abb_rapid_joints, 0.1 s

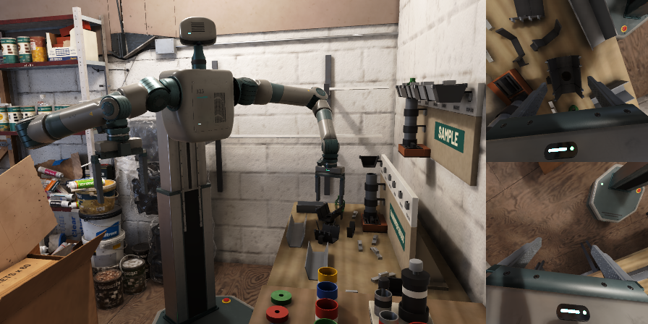R joints -30 73 36 132 82 -103 32, 338 -510 342, 0 0 -100, 0 100 0, 128. L joints 67 80 -111 115 -115 53 -33, 368 498 111, -1 0 -100, -97 -23 1, 104. Torso joints 860. Base. Camera 1427 -992 640, -73 65 -18, 67 74 -3
T_ROB_R: MoveAbsJ [-29.9,73.0,35.8,131.8,82.1,-103.3,31.5], vmax, fine, tool0;
T_ROB_R: g_MoveTo 128.0;
T_ROB_L: MoveAbsJ [67.0,80.4,-111.1,114.5,-115.4,53.1,-33.3], vmax, fine, tool0;
T_ROB_L: g_MoveTo 104.2;
Set_torso [859.6];
Set_base [0.0,0.0,0.0];

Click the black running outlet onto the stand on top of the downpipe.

T_ROB_L: MoveAbsJ [66.5,80.0,-111.3,114.2,-116.1,52.6,-33.1], vmax, fine, tool0;
Set_base [-0.1,-0.1,0.0];
